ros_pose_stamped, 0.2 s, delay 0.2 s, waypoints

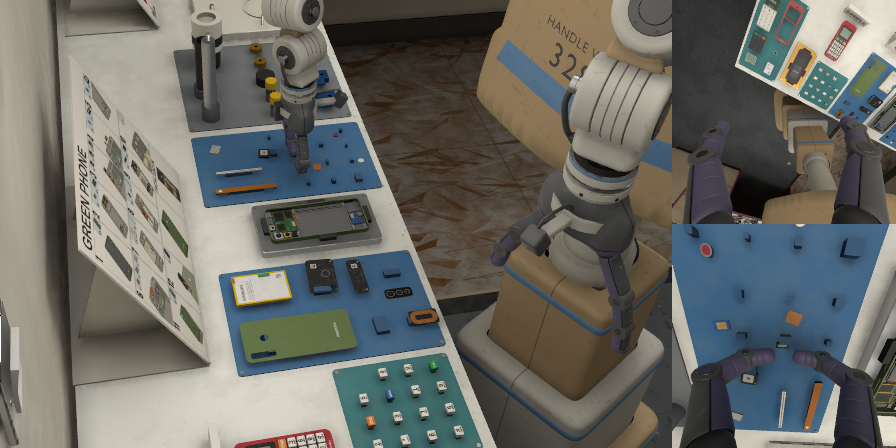R 118 -526 11, 0 1 -100, 47 88 0, 17, tips 0 -17 130, 0 17 130. L 386 136 416, 0 0 -100, 0 -100 0, 126, tips 0 75 146, 0 -74 147. Base. Camera 1002 404 1096, -53 -49 -69, -72 69 6
right_pose: {position: {x: 0.1185, y: -0.5262, z: 0.0112}, orientation: {x: -0.241, y: -0.971, z: -0.003, w: 0.001}}
right_gripper: {position: 0.0173}
right_thumb: {thumb_x: 0.0000, thumb_y: -0.0172, thumb_z: 0.1298}
right_index: {index_x: 0.0000, index_y: 0.0166, index_z: 0.1305}
left_pose: {position: {x: 0.3859, y: 0.1363, z: 0.4164}, orientation: {x: -1.000, y: 0.000, z: 0.001, w: 0.001}}
left_gripper: {position: 0.1261}
left_thumb: {thumb_x: 0.0000, thumb_y: 0.0746, thumb_z: 0.1460}
left_index: {index_x: 0.0000, index_y: -0.0740, index_z: 0.1466}
base: {forward: 0.0000, left: 0.0000, turn_left: 0.000}

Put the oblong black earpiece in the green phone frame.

right_pose: {position: {x: 0.1171, y: -0.5276, z: -0.0008}, orientation: {x: -0.267, y: -0.964, z: -0.002, w: 0.000}}
right_gripper: {position: 0.0109}
right_thumb: {thumb_x: 0.0000, thumb_y: -0.0112, thumb_z: 0.1298}
right_index: {index_x: 0.0000, index_y: 0.0116, index_z: 0.1305}
left_pose: {position: {x: 0.3861, y: 0.1361, z: 0.4164}, orientation: {x: -1.000, y: 0.000, z: 0.001, w: 0.000}}
base: {forward: 0.0004, left: 0.0003, turn_left: 0.001}
